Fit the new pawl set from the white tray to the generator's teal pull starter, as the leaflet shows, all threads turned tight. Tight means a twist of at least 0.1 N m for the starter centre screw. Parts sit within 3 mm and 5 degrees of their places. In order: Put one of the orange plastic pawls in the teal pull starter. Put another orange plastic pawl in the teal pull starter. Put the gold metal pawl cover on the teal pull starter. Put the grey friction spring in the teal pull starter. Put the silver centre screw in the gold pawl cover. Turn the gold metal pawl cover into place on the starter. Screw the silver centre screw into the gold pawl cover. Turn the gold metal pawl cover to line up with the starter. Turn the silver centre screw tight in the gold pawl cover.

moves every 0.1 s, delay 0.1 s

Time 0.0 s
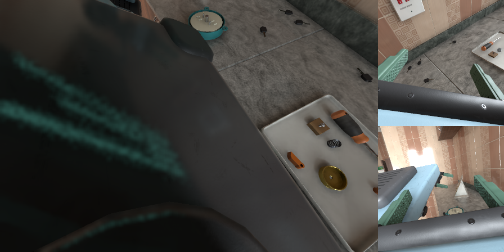C569 R553485251473473593596496526110e594551149 L530503362595530491478542412110e452559367 E566569

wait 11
R499497500e501505508 L500496500e494495500
R498489499e500508521 L499488499e486484499
R498480499500500499500e499504526 L498480499500500499500e482475498
R499476500e497496524 L498475500e482470498
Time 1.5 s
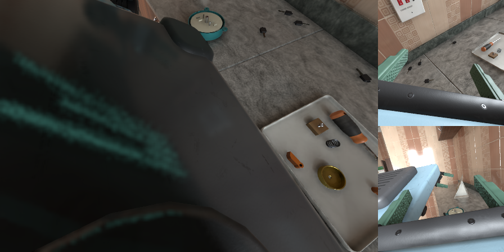C569 R553484251473473592596496527110e595555156 L531503362595530491479542412110e448556367 E566569

R500477500e496492520 L500476500e485470498
R501481501e494493515 L501480500e489474498
R502489501500500501500e493499511 L502490501500500501500e492483497
R502497501500500501500e495505509 L502499501e494492498
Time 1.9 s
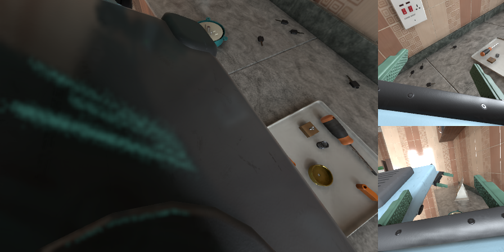C569 R556485253473473593596495526110e595563164 L534503364595529491479542412110e446555367 E566569

hold
L500500500
hold
hold
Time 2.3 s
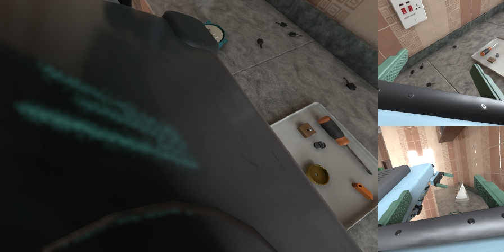C569 R557486253473473593596496526110e595565166 L535505364595530491479542412110e445556367 E566569

R508512499492500502500 L507512499499499502500
R516525497484501504500 L514525498497498505500
R524536494478502507500 L521538497495497507500
R528543493473504509500 L525545496495496508500
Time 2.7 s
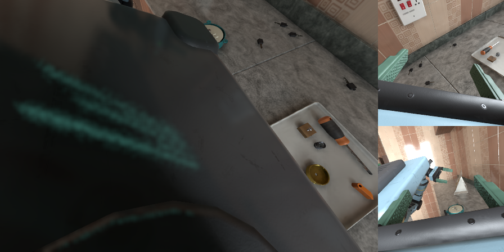C569 R562493252475486596597504525110e595564157 L539512364594534492479538410110e446559367 E566569

R529547493471507509500 L527549497494495508500
R530548492471509508500 L527549497494495508500
R531548491472511508500 L526549495494495509500
R532547491473513508500 L526548493495494509500e504499501
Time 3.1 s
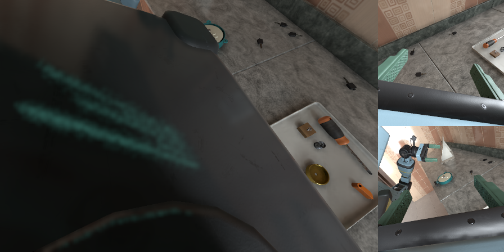C569 R575514249485525596597524509110e593557146 L550533362589545495481527406110e445561366 E566569

R533547490473516507500 L526546489495493509500e509497503
R533547489474518505500 L527543484494493509500e517499504
R533546488476520504500 L524538478493492510500e529505503
R533546488477521503500 L522532474493491511500
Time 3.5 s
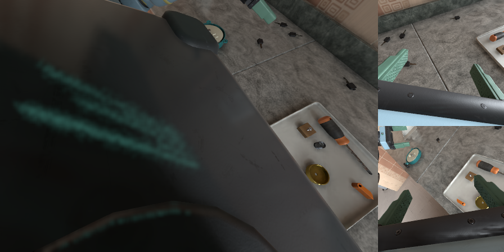C569 R589534245503559581592530474110e593552142 L562553356583556499487517402110e453562367 E566569

R533546488478523501500 L518526471493489512500
R533545488480524500500 L516521469493488513500
R533544487481525498500 L514516466494487513500
R533542487483525496500 L513512463494487513500
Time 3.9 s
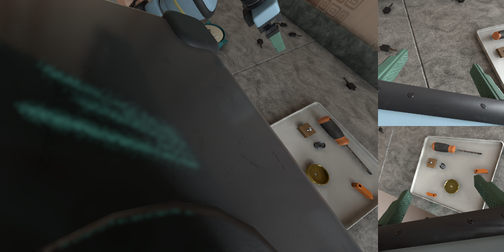C569 R603554240526580554575518437110e595550145 L569563343571571505502506400110e475567365 E566569

R528535489486522495500 L511509460494486512500
R521527491490517495500 L511507459495486512500e556492486
R511515495495509496500 L509505463497488510500e545484490
L506503472498491508500e533484492
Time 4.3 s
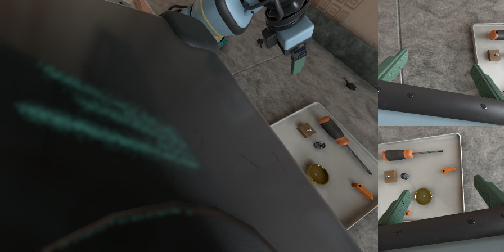C569 R614568235543586529554501416110e596552149 L574567326555582512521500402110e498565360 E566569

L503502484498495504500e518491495
L501500495499498501500
hold
hold
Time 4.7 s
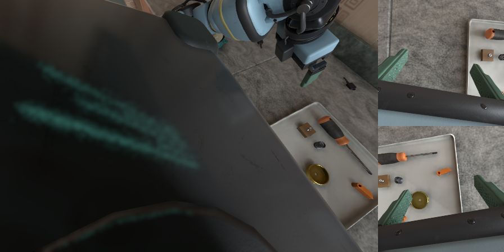C569 R614568235544585528554500416110e596552149 L575568321550585515528500404110e502562359 E566569

E498499
E482491
E453475
E418456
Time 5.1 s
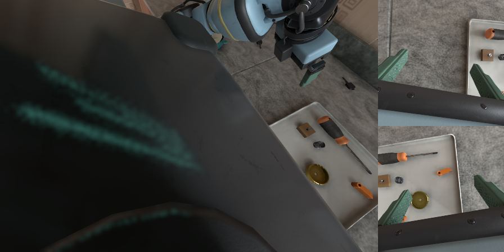C568 R614568239543585530557500418110e599552152 L572568323549585516531500405110e498563358 E564568

E389441
E373432
E373432
E389441
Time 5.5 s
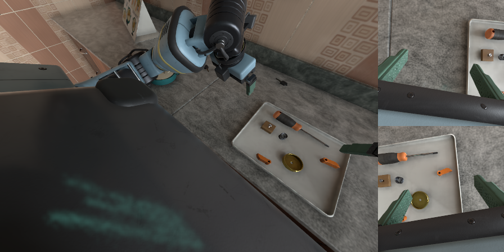C554 R602572284526585546587500451110e626556199 L527572340537585537570500429110e444567339 E537554

E420457
hold
hold
hold
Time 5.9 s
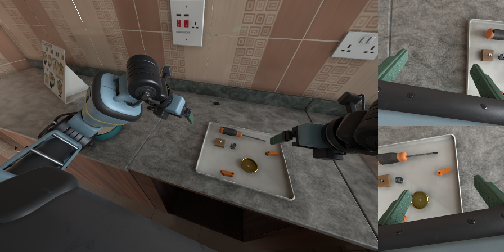C543 R579575311509585552599500483110e630560239 L489575340523585547590500456110e412570311 E518543

hold
hold
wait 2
Le497495500
Le492486501
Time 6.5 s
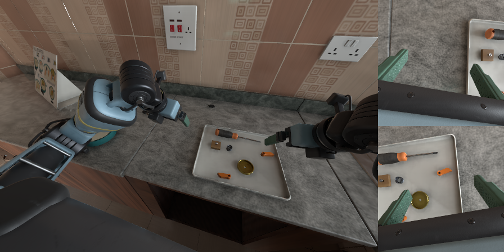C543 R578576312508585552599500484110e630560240 L488575340522585547590500457110e411570310 E517543

Le488479502
Le487476502
Le488475501
Le489477500
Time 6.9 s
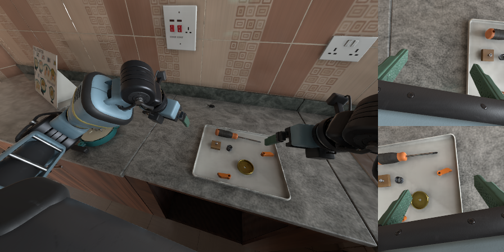C543 R578576312508585552599500484110e630560240 L488575340522585547590500457110e405560311 E517543

hold
hold
R503500500500505502493 L508502494499505501493
R506500498500509504481 L517505487498510502482
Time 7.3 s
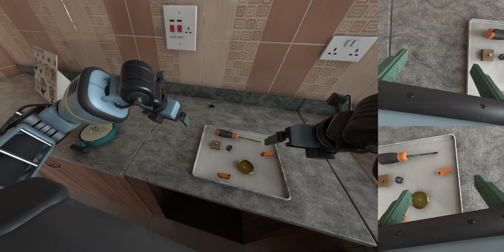C543 R578576312508585552599500483110e630560240 L488576339522585547590500456110e405557311 E517543

R509500497501513507500 L525508481497514502500e515501506
R511499496501516508486 L529509477497517502489
R512499497501517508500 L531509475497519502500
R512500497502518508489 L531510474497520502489
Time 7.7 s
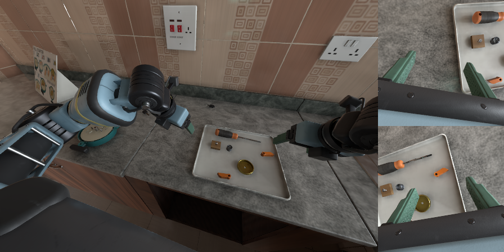C543 R582575310510586551592511464079e631561238 L499579331529588538578501437081e412558314 E517543

R512499497502518508500 L531510475498520501500
R511499496502517508488 L531509475498519501489
R511499496502517508500 L531509475499519500500
R512499496502517508489 L531510475499519499490
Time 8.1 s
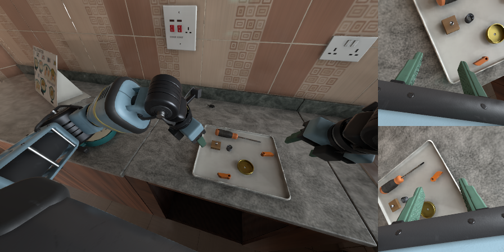C543 R587575309513585550578523442055e632563235 L513583320536590525557500418059e422561316 E517543

R512499496502517508500 L531510475499520498500
R512500496502518508488 L530510476500520498489
R511499497503518508500 L528511477500519497500
R511499497503517508493 L525514479500519497489
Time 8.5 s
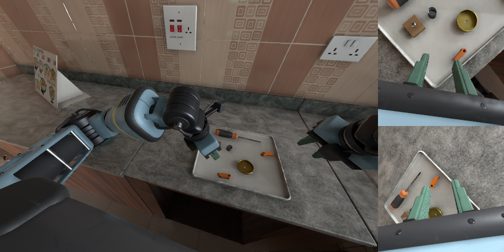C543 R592575307515586549557534425032e633564232 L526587309544589513530499405038e431565316 E517543

R509499497502514507500e505494492 L520519483501519496500
R508499498501511505500e506488492 L515523488502518495493
R504499499501506502500e504491495 L508524493501515495500
L503522497501512496500
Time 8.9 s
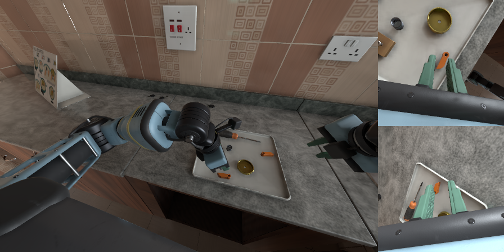C543 R596575307517586549538540417025e635561229 L534596302551586501503499400019e432572314 E517543

R500501500500500500500 L501513499501507498500
R500500500
hold
hold
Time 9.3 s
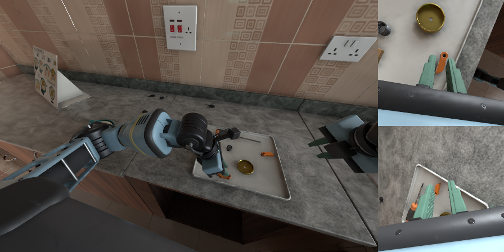C543 R596575306517585549537541417025e635561229 L534601302553585497494500400019e431574313 E517543

L500504499499502500500
L501508498499504500500
L502511497500504500500
L502512497500504500500
